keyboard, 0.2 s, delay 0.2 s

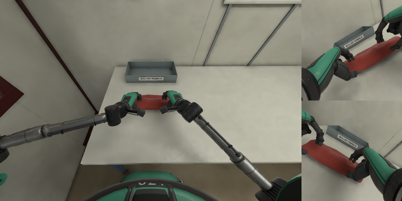R 84 477 382, -24 91 33, -8 -35 93, 37, tips 15 21 124, 24 73 125, 6 73 125, -10 40 66, -21 39 59. L -68 477 371, 25 91 33, -9 36 -93, 37, tips 15 -20 124, 23 -73 125, 6 -73 125, -10 -41 66, -21 -39 59. Base. Head 0 46. Camera 1340, 0 77 64, 100 0 0

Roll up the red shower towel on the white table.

R> f6 s1 z4 L> d1 f6 w2 z4
